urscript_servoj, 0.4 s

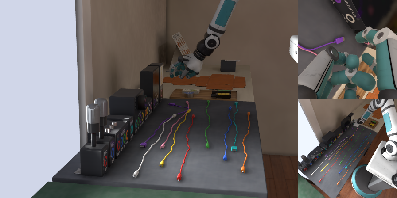R joints 37 51 101 -45 -15 103, 630 -370 141, 60 -22 -77, -11 -97 20, 28, tips 0 12 127, 35 -12 147, 22 30 147, 14 -9 107, 21 8 83. Torso joints 813. Base. Camera 361 1780 519, 19 -96 -21, -98 -19 0
servoj([0.6430, 0.8844, 1.7675, -0.7812, -0.2591, 1.8027])
rq_move(210)
set_thumb([0.000, 0.012, 0.127])
set_index([0.035, -0.012, 0.147])
set_middle([0.022, 0.030, 0.147])
set_ring([0.014, -0.009, 0.107])
set_little([0.021, 0.008, 0.083])
set_torso([0.813])
set_base([0.000, 0.000, 0.0000])

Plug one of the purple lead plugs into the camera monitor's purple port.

servoj([0.6203, 1.0465, 1.6655, -0.2020, -0.2693, 1.3868])
rq_move(187)
set_thumb([0.000, 0.028, 0.100])
set_index([0.035, -0.012, 0.146])
set_middle([0.022, 0.030, 0.146])
set_ring([0.012, -0.018, 0.094])
set_little([0.020, 0.006, 0.093])
